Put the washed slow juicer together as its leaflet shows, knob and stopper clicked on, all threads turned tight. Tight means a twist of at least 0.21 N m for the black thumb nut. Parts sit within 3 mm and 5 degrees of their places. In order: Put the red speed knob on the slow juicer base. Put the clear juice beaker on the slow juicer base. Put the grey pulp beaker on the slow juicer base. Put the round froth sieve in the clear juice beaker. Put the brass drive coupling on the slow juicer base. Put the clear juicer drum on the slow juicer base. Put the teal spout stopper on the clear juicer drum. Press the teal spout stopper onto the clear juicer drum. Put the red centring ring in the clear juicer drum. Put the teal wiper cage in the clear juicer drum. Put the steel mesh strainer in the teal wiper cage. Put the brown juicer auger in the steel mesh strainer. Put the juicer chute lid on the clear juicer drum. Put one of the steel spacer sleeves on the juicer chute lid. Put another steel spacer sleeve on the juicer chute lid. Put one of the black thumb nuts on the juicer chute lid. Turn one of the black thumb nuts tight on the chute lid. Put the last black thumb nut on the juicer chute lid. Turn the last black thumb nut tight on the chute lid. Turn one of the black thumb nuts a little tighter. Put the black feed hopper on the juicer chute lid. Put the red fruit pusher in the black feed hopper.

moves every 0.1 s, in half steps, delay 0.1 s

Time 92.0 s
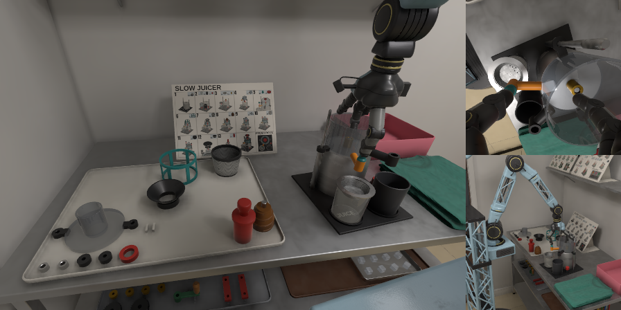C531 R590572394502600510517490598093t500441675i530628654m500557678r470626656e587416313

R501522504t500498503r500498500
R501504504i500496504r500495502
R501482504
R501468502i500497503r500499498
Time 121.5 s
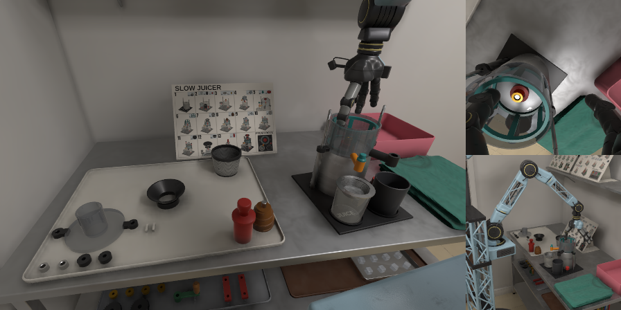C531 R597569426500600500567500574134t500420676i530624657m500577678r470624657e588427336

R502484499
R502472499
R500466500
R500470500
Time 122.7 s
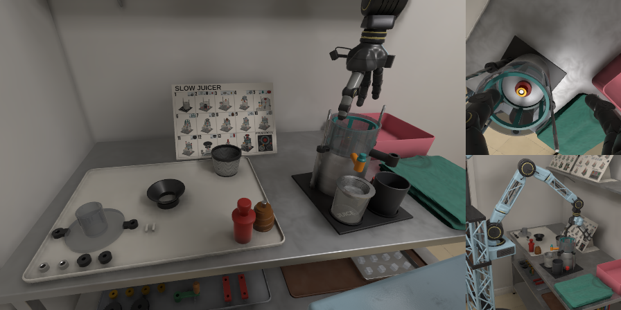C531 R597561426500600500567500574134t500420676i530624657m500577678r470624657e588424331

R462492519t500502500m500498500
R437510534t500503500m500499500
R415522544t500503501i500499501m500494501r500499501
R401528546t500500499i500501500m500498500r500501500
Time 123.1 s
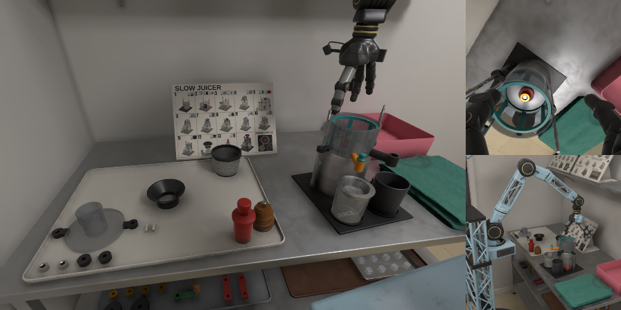C531 R590559429500600500567500574131t500422676i530624657m500576678r470624657e586425333

R393534542t500501500m500499500
R391534532500500500500t500502501i500499501m500496501r500499501
R388534523t500501500i500499500m500499500r500499500
R385536513t500501500m500498500
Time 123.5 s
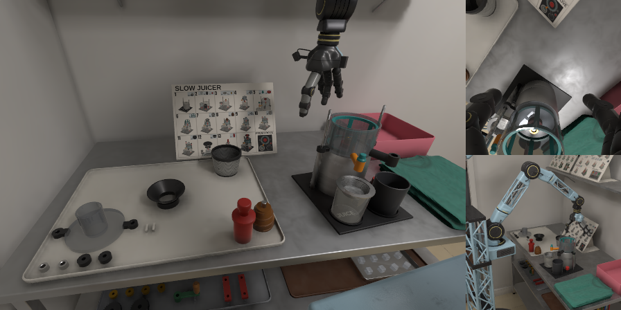C531 R569565438500600499567501574127t500423676i530624658m500573678r470624657e577432342

R385536505t500504500i500500499m500494500r500500499
R385536499t500501500i500505496m500502500r500505496
R386536492i500505496r500505496
R386536486
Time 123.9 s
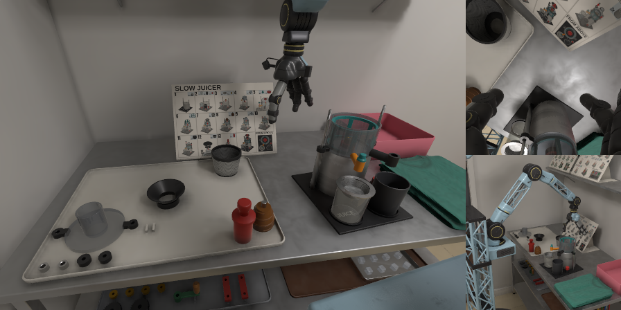C531 R546572440500600499567500574121t500425676i530619662m500569679r470619662e566437347

R387534484i500503497r500503497
R387538484e449526512
R389542483
R396550483
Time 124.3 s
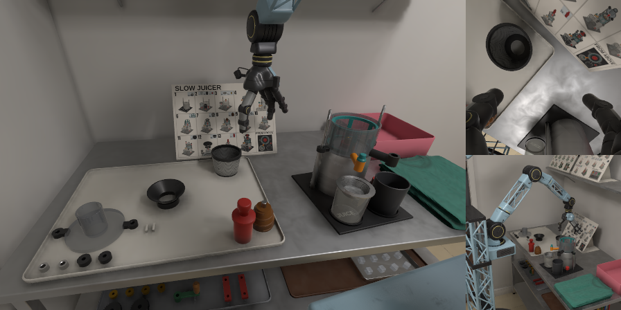C531 R522580437500600500567500574125t500425676i530624658m500573679r470624657e555442350

R402556484
R423562486
R448560492
R476548494
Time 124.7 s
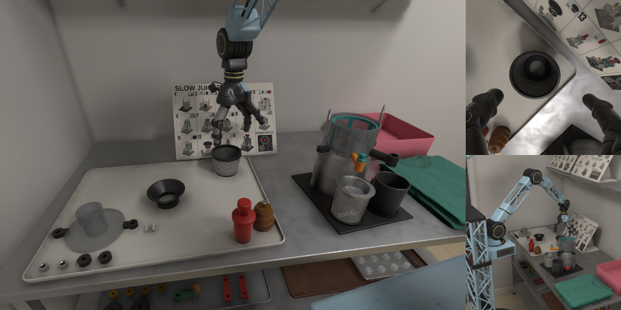C531 R503591434500600500567500574125t500425676i530624657m500573679r470625657e543450353

R489534499
R498518501
hold
R502500499500500500500
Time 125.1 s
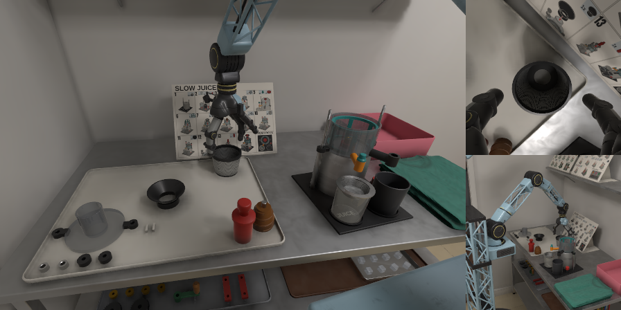C531 R499599433500600500567500574125t500425676i530624657m500573679r470625657e540454355

hold
hold
R502510499
R501518498
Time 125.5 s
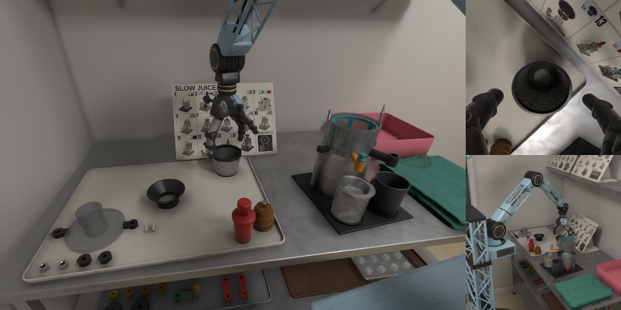C531 R499599433500600500567500574125t500425676i530624657m500573679r470625657e540454355

R502526499
R500526500t500502500
R500522500t500505500m500496500
R500516500t500508500m500493500
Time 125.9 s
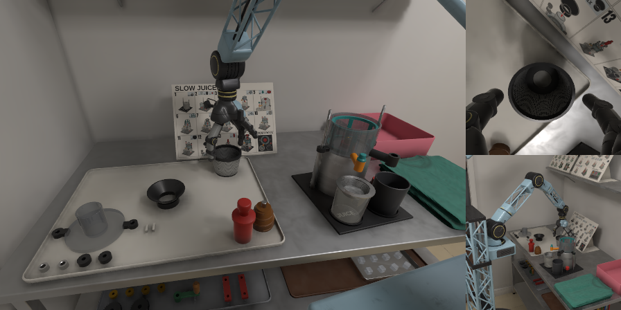C531 R500604433500600500567500574124t500426676i530624657m500573679r470625657e539456357

R500510500t500510500m500490500
Rt500508500m500490500
Rt500499500m500496500
Rt500493500m500496500
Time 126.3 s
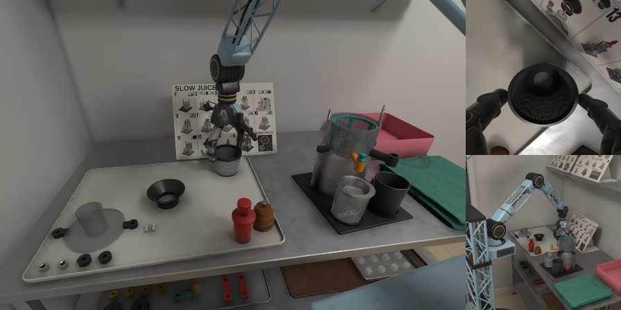C531 R499606433500600500567500574107t500432676i530624657m500563678r470625657e539458358

Rt500498500i500499501r500499501
Rt500503500i500495505m500492500r500494505
Rt500508500i500493506m500488500r500493506
Ri500493506r500492506
Rt500510500i500492506m500487499r500492506
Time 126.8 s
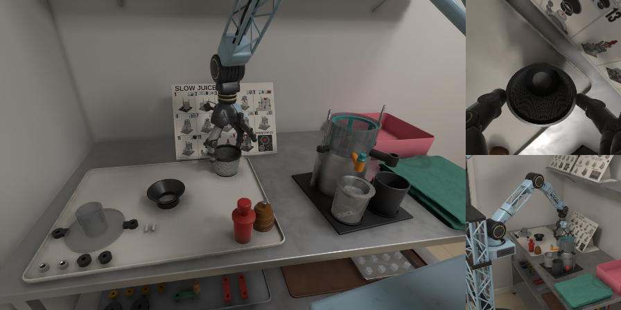C531 R500606433500600500567500574104t500432676i530619662m500559678r470619662e539458358

R500492500i500492506r500492506
R500478500i500492506m500486499r500492505
R504458499i500492505m500486500r500492505
R512440497i500493504r500492505
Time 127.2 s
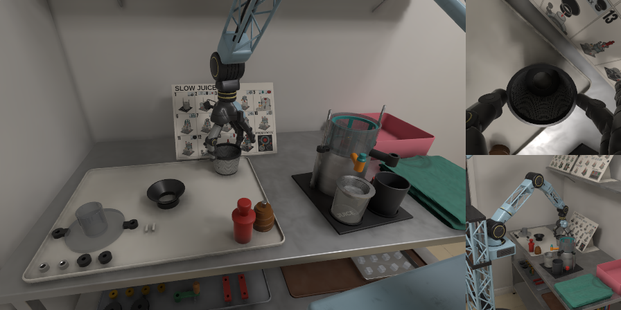C531 R499603433500600500567500574103t500433676i530610669m500559678r470609669e539457357

R528422494r500492505
R543410490i500494503m500487500r500492505
R559404488i500494503r500493503
R567406486
